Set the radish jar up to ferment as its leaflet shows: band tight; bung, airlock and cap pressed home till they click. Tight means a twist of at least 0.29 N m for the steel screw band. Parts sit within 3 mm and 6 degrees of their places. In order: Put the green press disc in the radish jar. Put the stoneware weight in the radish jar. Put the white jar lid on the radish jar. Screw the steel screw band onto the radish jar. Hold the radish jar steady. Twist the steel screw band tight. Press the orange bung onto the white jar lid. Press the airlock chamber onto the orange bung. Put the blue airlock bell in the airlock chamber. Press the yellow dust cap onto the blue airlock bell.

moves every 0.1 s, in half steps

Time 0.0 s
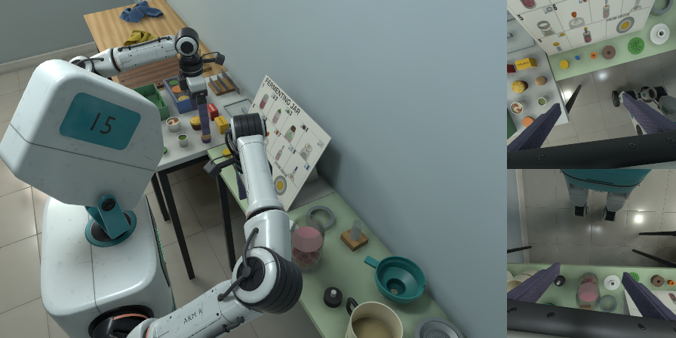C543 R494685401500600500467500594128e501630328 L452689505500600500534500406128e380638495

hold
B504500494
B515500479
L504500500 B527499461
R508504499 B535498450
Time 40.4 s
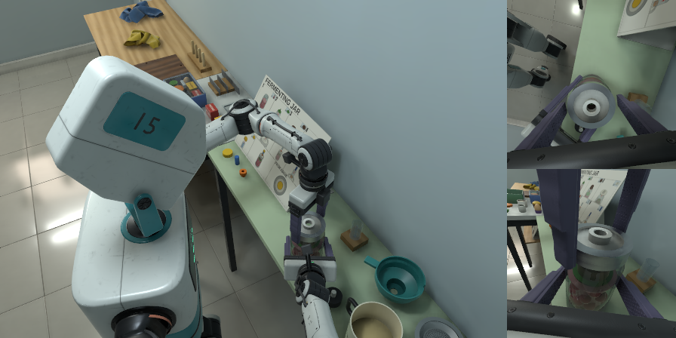C543 R531736420506545589600500493096e521666297 L530717417500600500567500574104e490667478

L500498500500492500500
L500498500500454500500e498488500
L500500500500416500500
L500500502500398500500
L500500500500392500500
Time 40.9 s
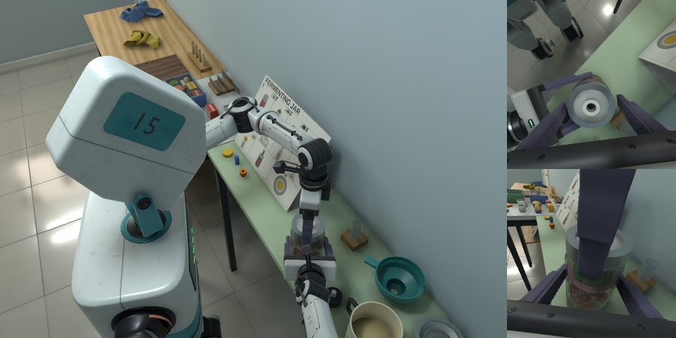C543 R531736420506545589600500493096e521666297 L530717417500600500510500599104e489665478

L500500500500392500500e498488500
L500500500500394500500
L500500500500394500500
L500500500500392500500
L500500500500392500500e498486498
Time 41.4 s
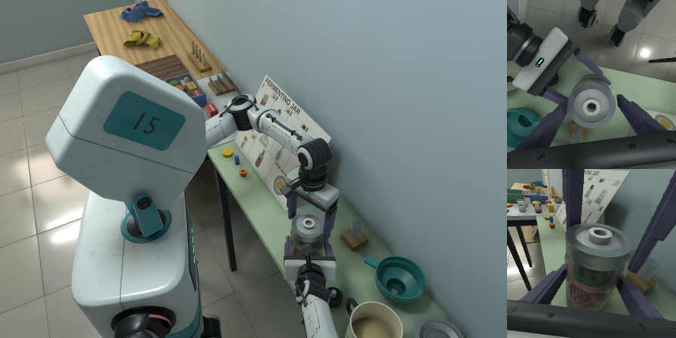C543 R531736420506545589600500493096e521666297 L531717417500600500421500561104e489663478

L500500500500394500500
L500498500500394500500
L500500500500392502500
L500500500500392500500e498486498
L500500500500394500500
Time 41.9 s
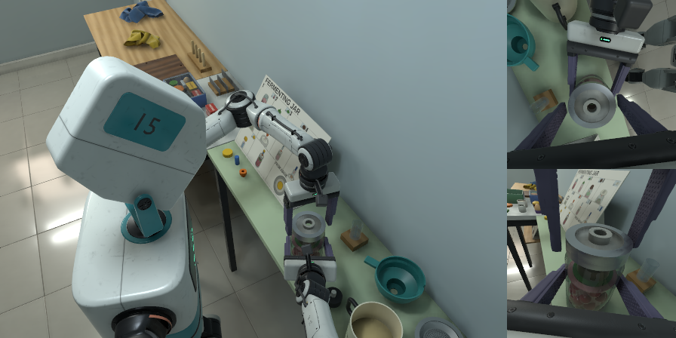C543 R531736420506545589600500493096e521666297 L531717417501600500406501465104e488660478

L500500500500394500500
L500500500500392500500e498486498
L500500500500392500500
L498500500500394500500
L500500500500394500500e496488500
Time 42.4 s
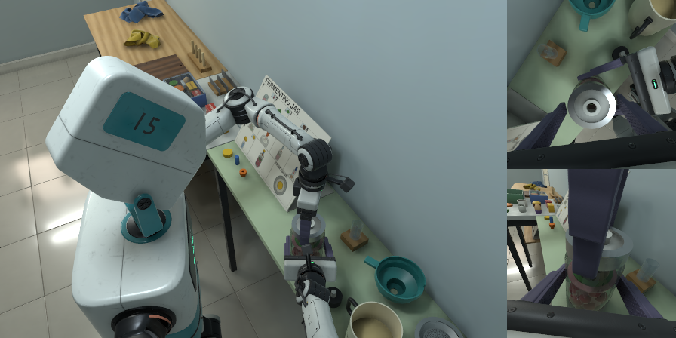C543 R531736420506545589600500493096e521667296 L530717417500600500480501402104e487657478

L500498500500392500500
L500500500500392500500
L500502500498400500460e494484501
L500500500498438500460
L500498500500480500460
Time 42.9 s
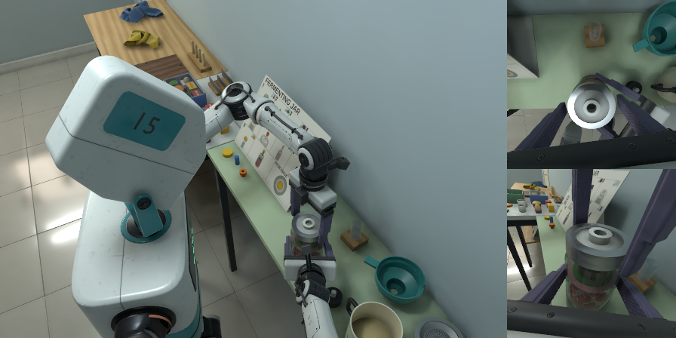C543 R531736420506545589600500493096e521667296 L531717417500600500556500417098e486653478

L500500500500498500500
L500500500500500500460
L500500500500500500490
L500500500500508500490
L500500500500546500490
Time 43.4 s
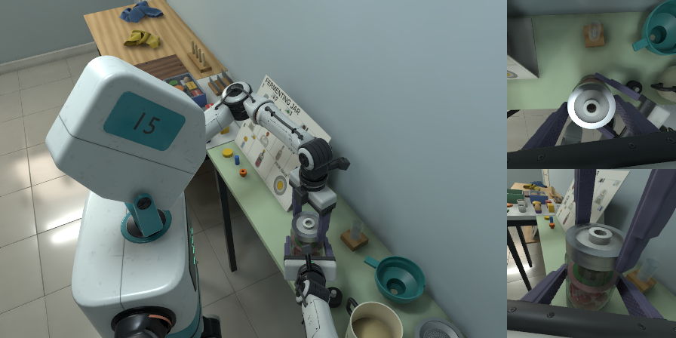C543 R531736420506545589600500493096e521666297 L531717417500600500550500413091e486653478

L500500500500586500500
L500500500500604500500
L500500500500608500500e502512502
L500500500500608500500
L500500500500608500500
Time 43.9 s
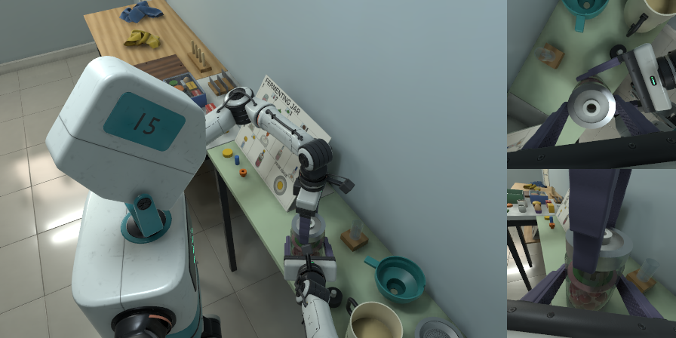C543 R531736420506545589600500493096e521667296 L531717417500600500465500406091e488657478

L500500500500608500500e502510502
L500500502500606500500
L500500502500606500500
L500500502500608500500e500508502
L500502502500608500500
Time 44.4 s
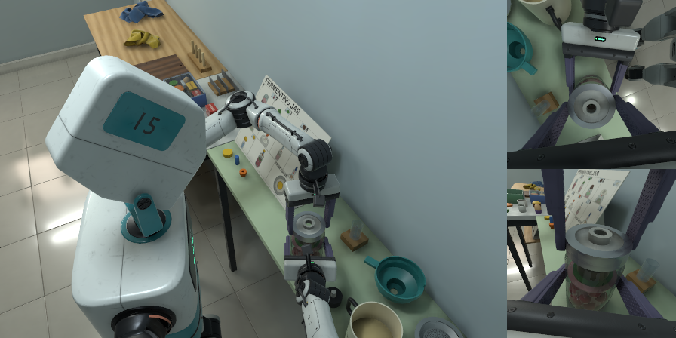C543 R531736420506545589600500493096e521666297 L530717417500600500400500491091e488660478

L500502502500608500500
L500502502500608500500
L502502502500608500500e502508500
L502502502500608500500
L502502502500606500500
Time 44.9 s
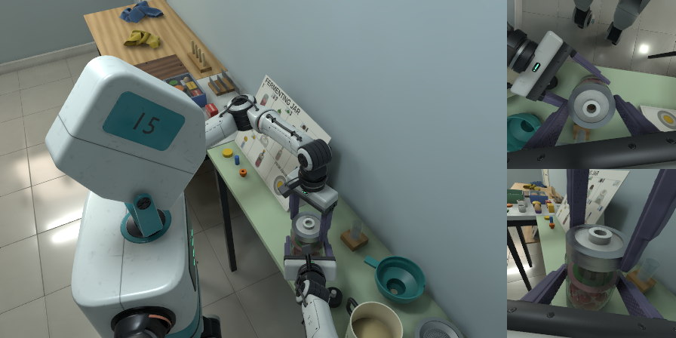C543 R531736420506545589600500493096e521667297 L530717417500600500440500580091e489663478

L502502502500606500500e502504498
L502502502500604500500
L502502502500586500500
L502502500500566500500
L502500500500556500500
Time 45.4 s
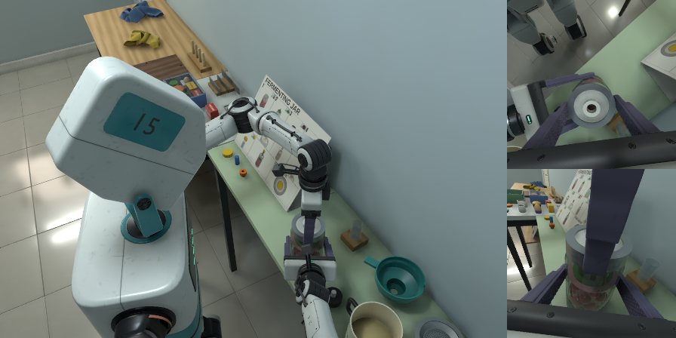C543 R531736420506545589600500493096e521667297 L530717417500600500516500599091e489665478

L502500500500552500500
L502500500500532500500
L502500500500514500500
hold
hold
